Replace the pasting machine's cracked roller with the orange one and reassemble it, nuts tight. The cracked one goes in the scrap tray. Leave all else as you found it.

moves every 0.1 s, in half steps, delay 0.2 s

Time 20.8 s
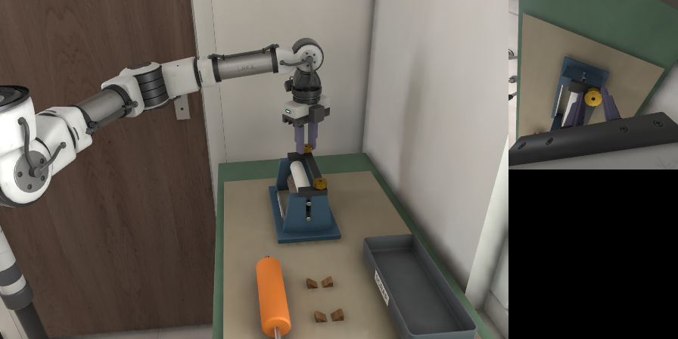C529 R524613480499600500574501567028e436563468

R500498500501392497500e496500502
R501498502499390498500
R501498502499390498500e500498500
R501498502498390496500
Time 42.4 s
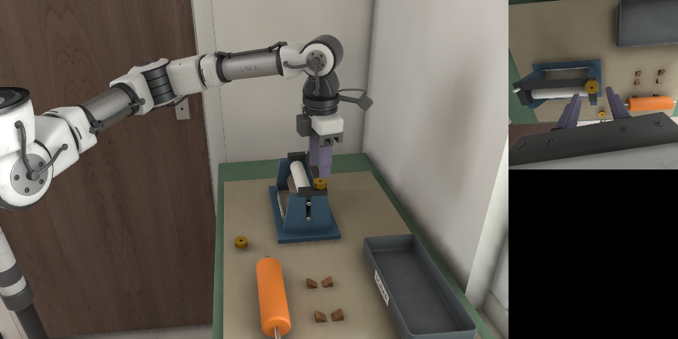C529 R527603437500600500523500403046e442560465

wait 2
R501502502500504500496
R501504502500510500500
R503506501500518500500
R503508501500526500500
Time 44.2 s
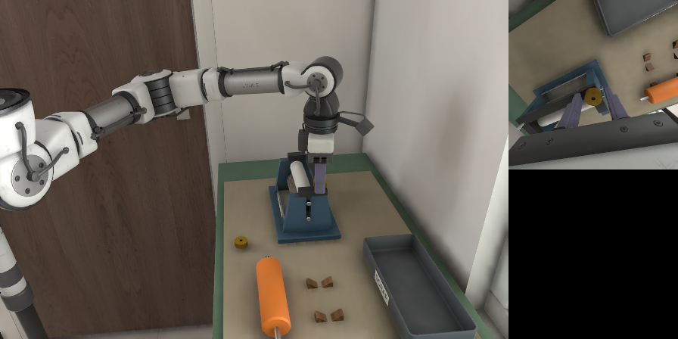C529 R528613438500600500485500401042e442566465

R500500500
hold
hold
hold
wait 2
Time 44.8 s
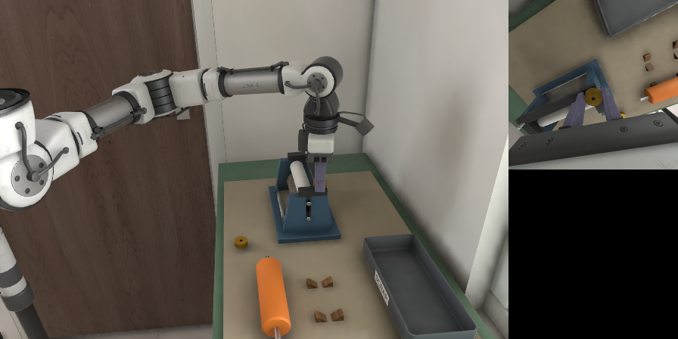C529 R527613438500600500485500401029e442566465

hold
R500500500500486500500
R500500500500466500500
R500500500500438500500e502494499
R501500502499412498500
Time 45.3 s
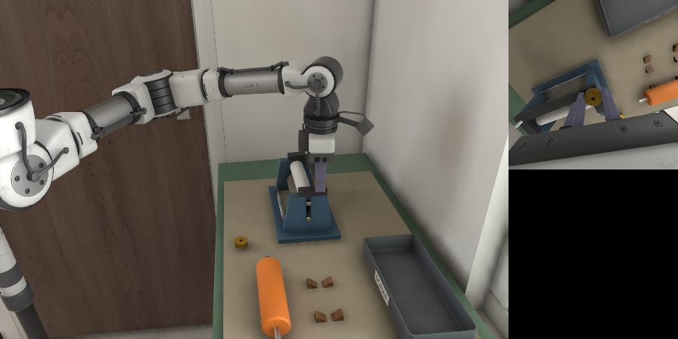C529 R527613438500600500492500400028e442566465

R501500502499400498500e498496501
R500500500497398499500
R502500499497396499500e500502500
R502500499497396499500
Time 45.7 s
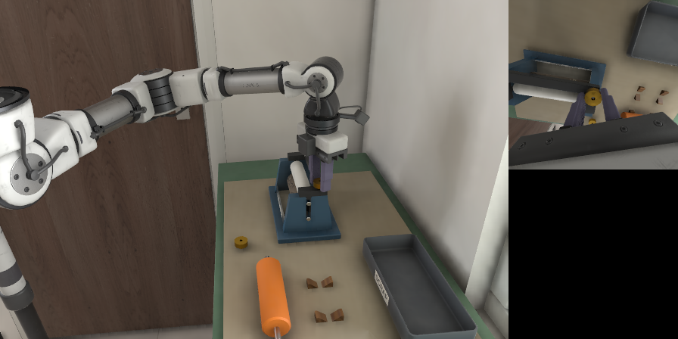C529 R527613438500600500554501416028e442565465

R501500502499398498500e496500502
R501500502499398498500
R501500502498396496500e494500502
R503500501498396496500
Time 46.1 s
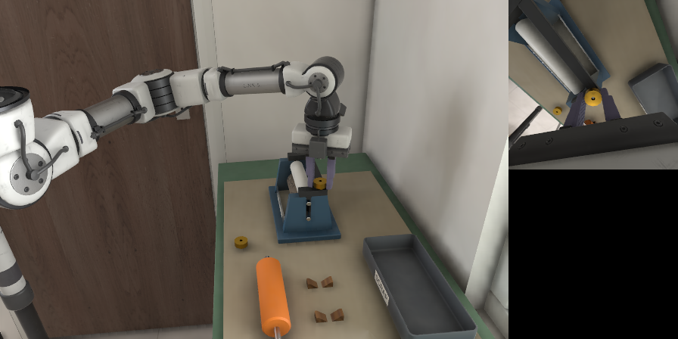C529 R528613438499600500597501477028e443566465

R501500502499398498500e494496502
R501500502499398498500
R501500502499396498500
R501500502499396498500e496496502
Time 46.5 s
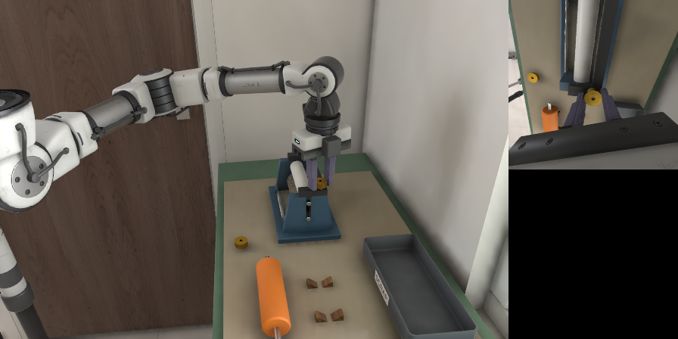C529 R528613438499600500586501551028e443565465

R501500502499398498500
R501500502499398498500
R501500502499398498500e496498502
R501500502499398498500
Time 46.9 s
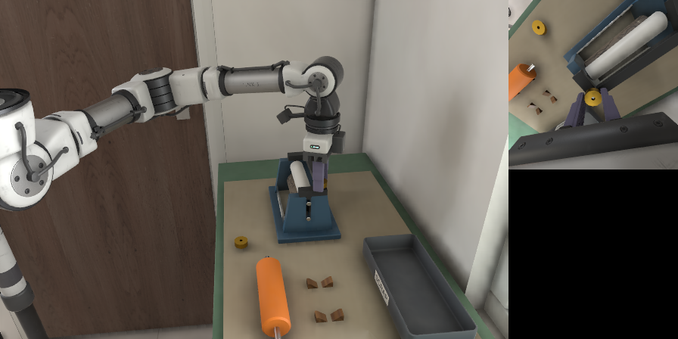C529 R528613438500600500526500597028e442565465

R501500502499396498500
R501500502499396498500e498498501
R500500500497398499500
R500500500497398499500
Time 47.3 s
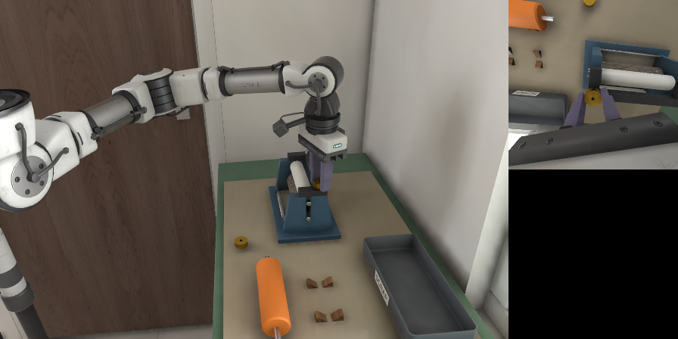C529 R528613438499600500451499587028e443565465

R500498500499396498500e494498502
R501498502498396496500
R501498502498398496500
R501498502498402496500e494498502
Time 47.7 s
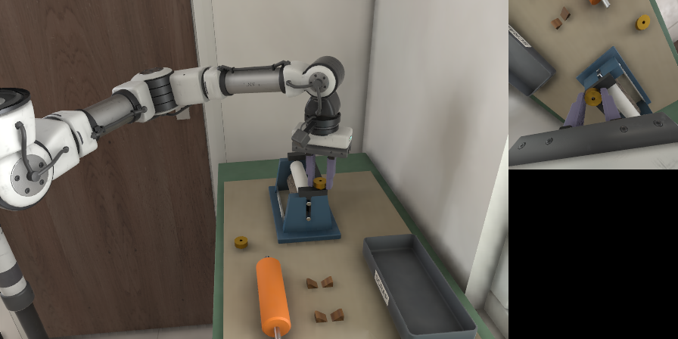C529 R528613438499600500404499529028e443565465

R500500500499418498500
R500500500499438498510
R500500500499466498500
R501500502501492497500
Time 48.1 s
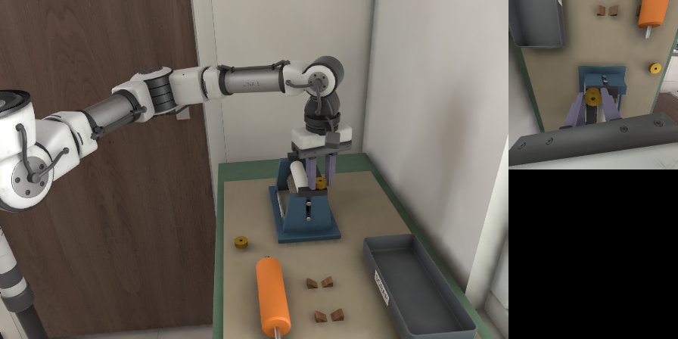C529 R528613438499600500407499464028e443565465

R502500499501514497500
R501500497500534500500
R499500498501566502500e502496499
R500500500501594502500
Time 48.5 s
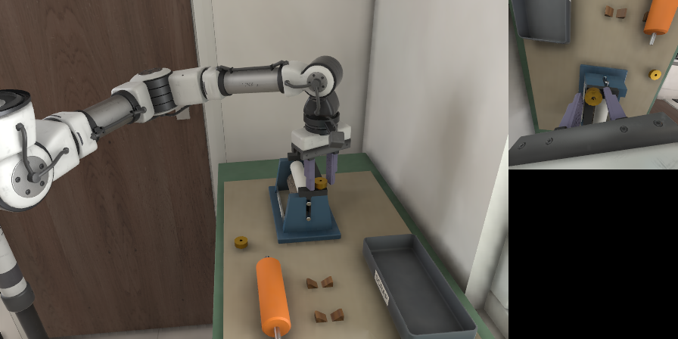C529 R528613438500600500407500462038e442565465

R500500500500606500500e496496502
R500500500500608500500
R500498500502610499500
R500500500503610501500e502502499
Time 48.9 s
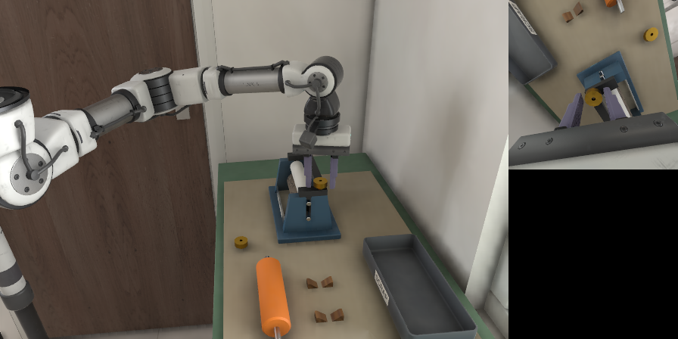C529 R528613438500600500405500530038e442565465

R500500500503608501500
R500500500500608500500e500498500
R500502500500610500500
R501500502503610501500
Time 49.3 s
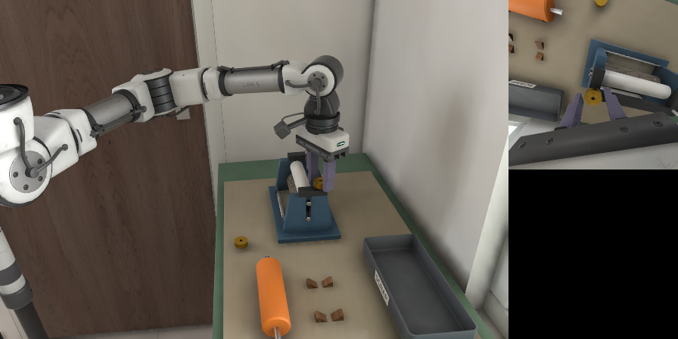C529 R528613438500600500456500590038e442565465

R500500500503608501500
R500500500500608500500
R500500500500610500500
R500500500503610501500
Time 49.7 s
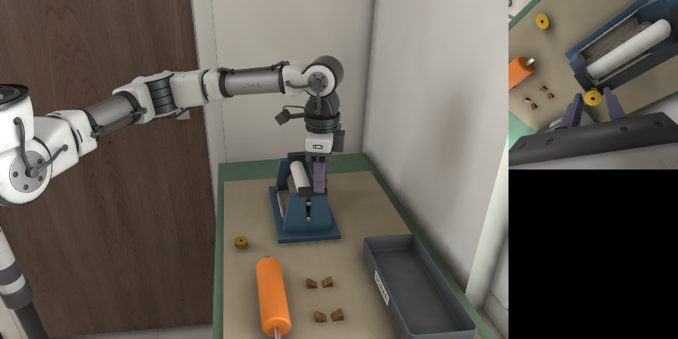C529 R528613438500600500536500593038e443566465

R500500500503608501500
R500500500502608499500
R500500500500610500500
R500500500500610500500
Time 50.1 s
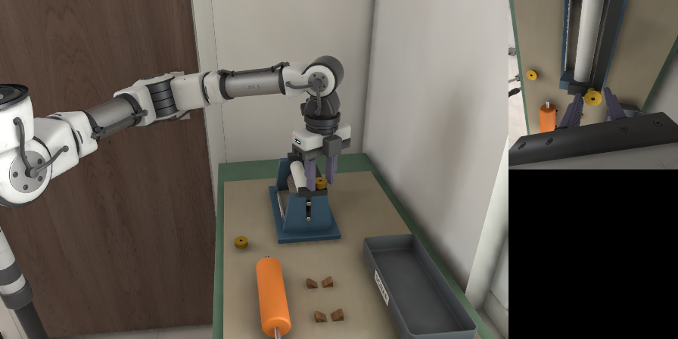C529 R528613438500600500592500538038e443568465

R500500500502608499500
R500500500503608501500
R500500500503610501500
R500500500500610500500
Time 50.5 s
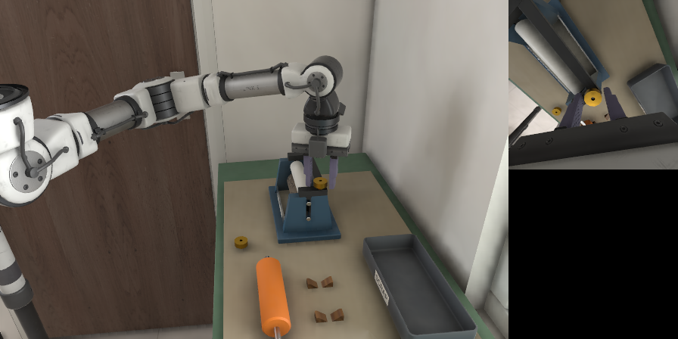C529 R528613438500600500591500459038e443570465

R500500500500608500500
R500500500503604501500
R500500500503586501500
R500500500500562500500
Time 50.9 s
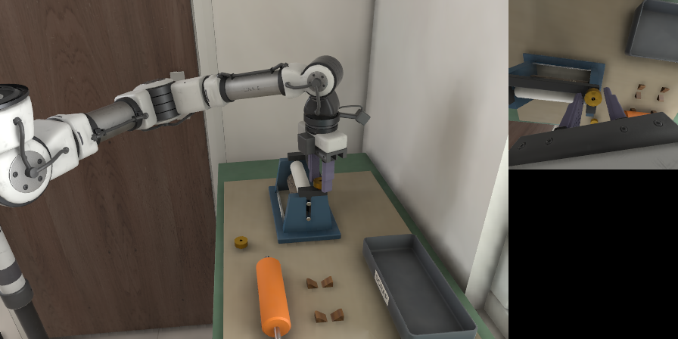C529 R528613438500600500533500405038e443571464

R500500500500534500500
hold
hold
R500500500500500500480
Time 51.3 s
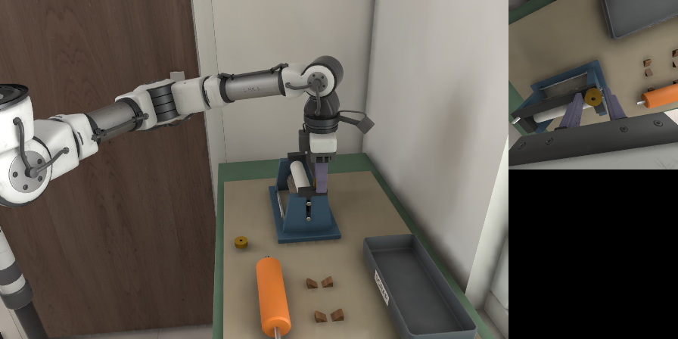C529 R528613438500600500494500400038e443571464

hold
hold
hold
hold
hold
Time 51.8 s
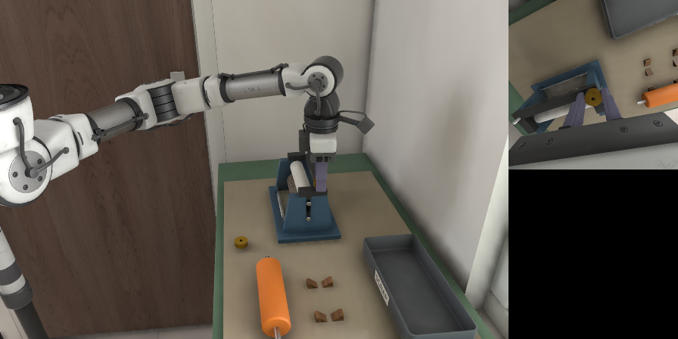C529 R528613438500600500494500400029e443571464

hold
R500500500500486500500
R500500500500466500500
R500500500497434499500
R500500500497406499500
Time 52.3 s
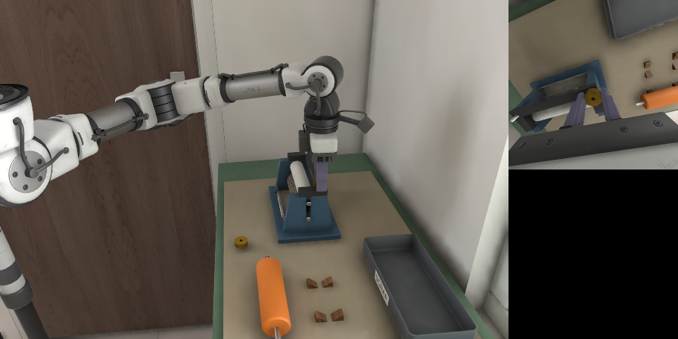C529 R528613438500600500501500400028e443571464

R500500500497394499500
R500500500497392499500
R500500500497390499500
R500500500497390499500
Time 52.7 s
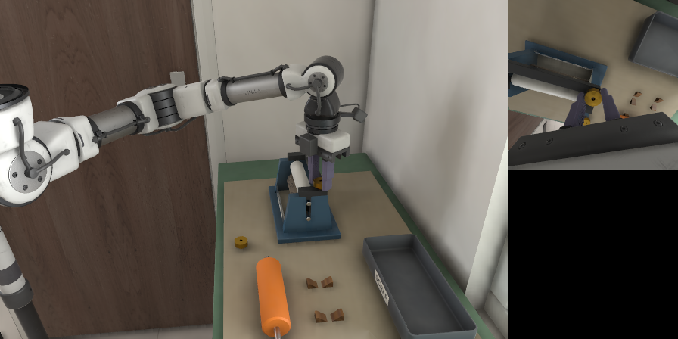C529 R528613438499600500564501424028e444573464

R502500499498390496500
R502500499498392496500
R502500499498392496500
R502500499499390498500
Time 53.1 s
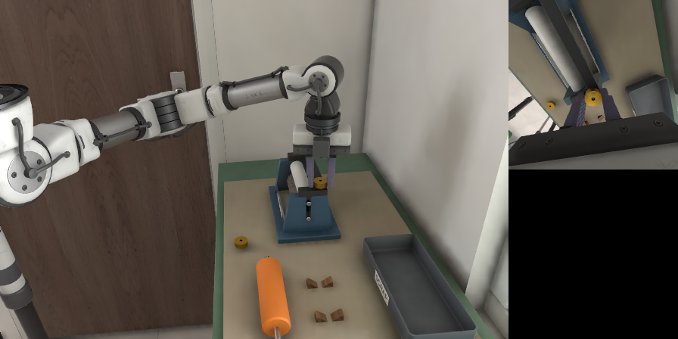C529 R527613438499600500600501495028e445577463

R502500499499390498500e482408518
R502500499498390496500
R501500502499388498500
R501500502499390498500
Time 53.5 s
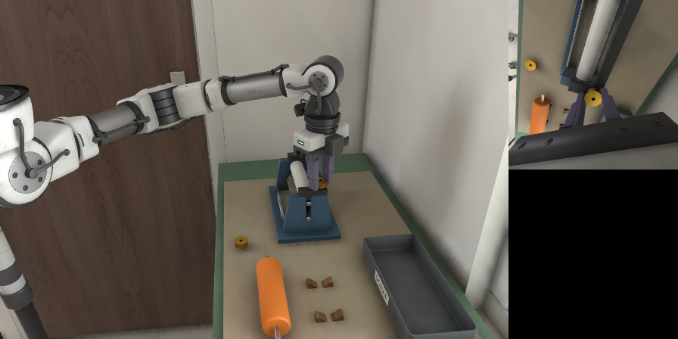C529 R527613438499600500573501569028e444573464

R502500499499390498500
R502500499499390498500
R502500499499392498500
R502500499499392498500
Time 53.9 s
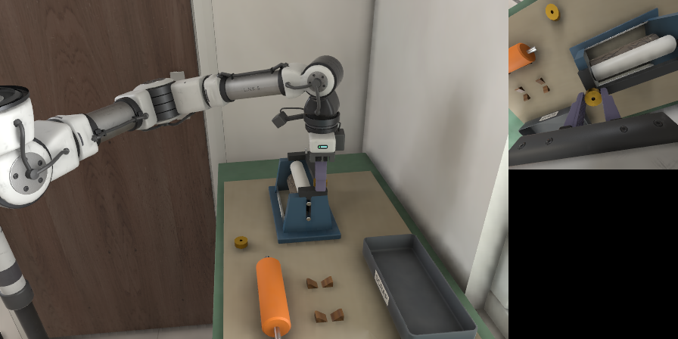C529 R527613438500600500498500600028e443570464

R503498501497390499500
R503498501497390499500
R503498501498390496500
R502498499498390496500
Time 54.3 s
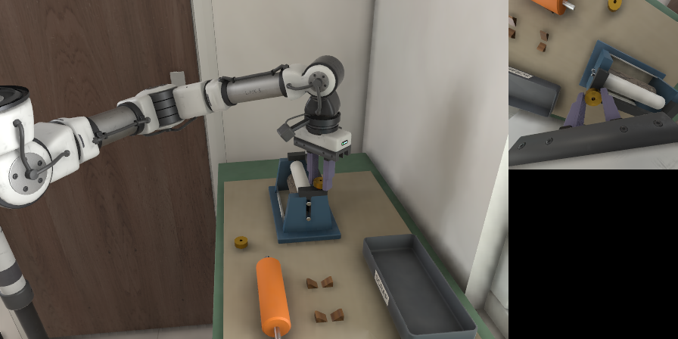C529 R527613438499600500426499567028e444574464

R502498499498390496500
R501498502498394496500
R501498502498414496500
R501500502499438498510
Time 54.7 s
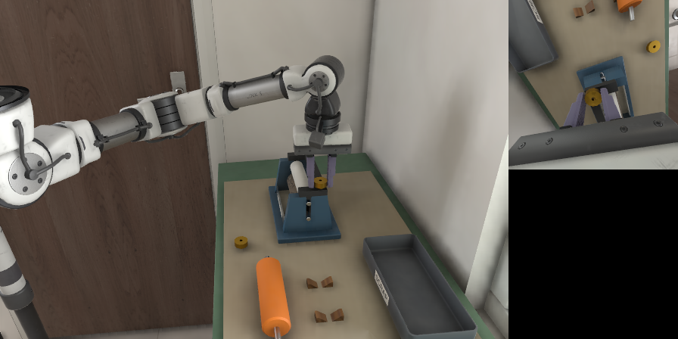C529 R527613438499600500400499492028e445578463

R501500502501468497500
R500500500501492497500
R500500500499514498500
R500500500500534500500
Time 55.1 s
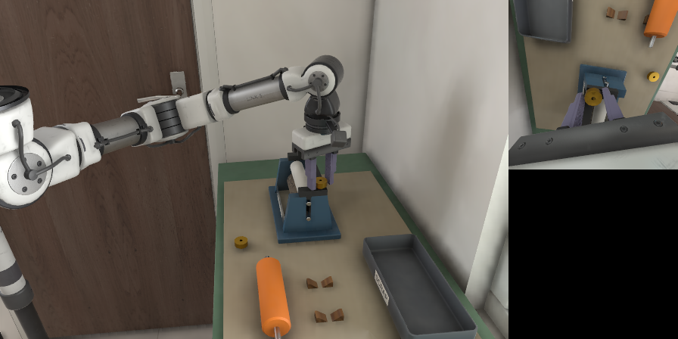C529 R527612438500600500410500456038e445580462

R500500500500564500500
R500500500503594501500
R500500500503606501500
R500500500501608502500
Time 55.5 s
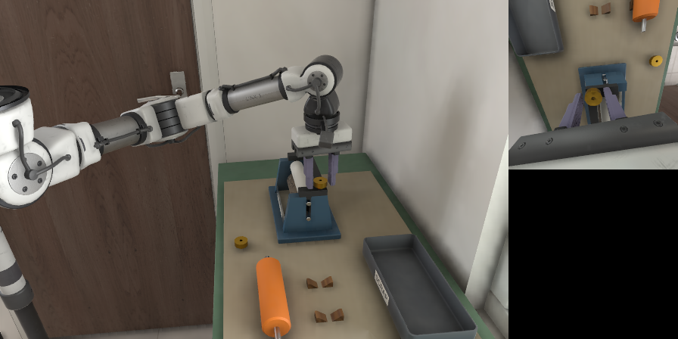C529 R528612438500600500401500490038e445580462

R500500500500610500500
R500500500500610500500
R500500500503610501500
R500500500503608501500
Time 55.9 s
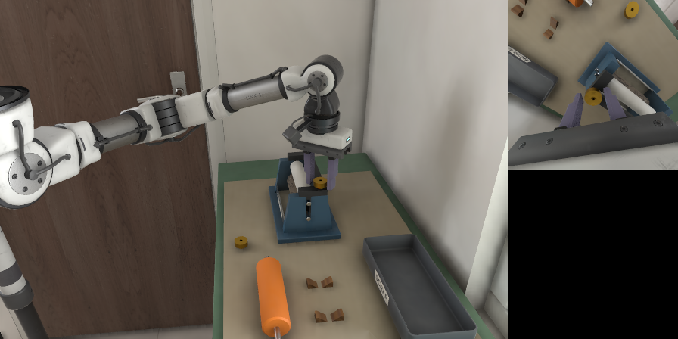C529 R528612438500600500425500566038e445579463

R500500500500608500500
R500500500500610500500
R500500500502610499500
R500500500503608501500
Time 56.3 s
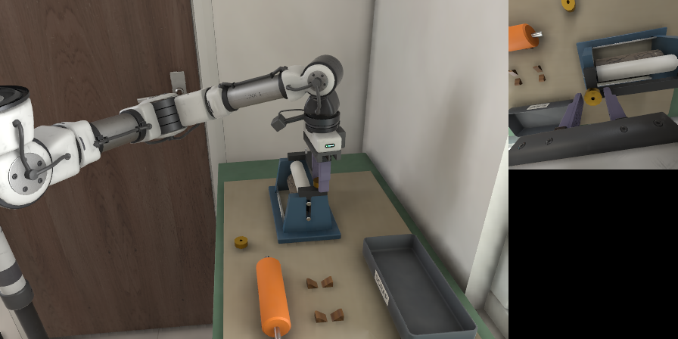C529 R528612438500600499496501600038e445578463

R500500500503608501500
R502500499500610500500
R500500500500610500500
R500500500503608501500
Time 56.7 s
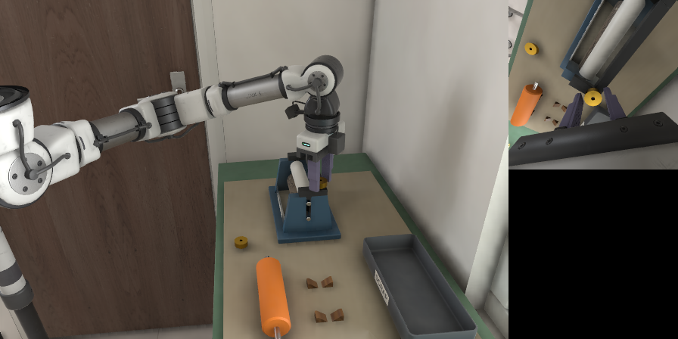C529 R528612438500600500570500571038e445578463

R500500500503608501500
R500500500500610500500
R500500500500610500500
R500500500502610499500
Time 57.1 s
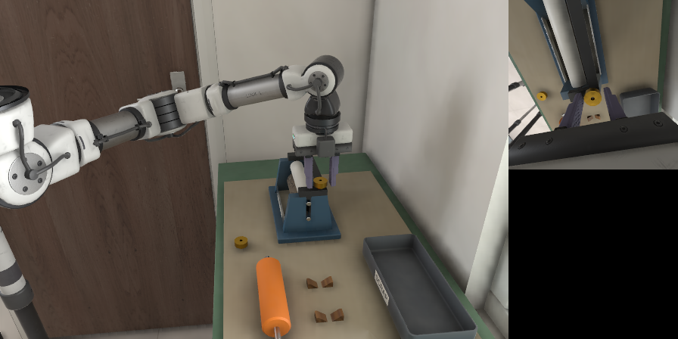C529 R528612438500600500600500498038e445577463

R500500500502608499500
R500500500503608501500
R500500500501610502500
R500500500501606502500
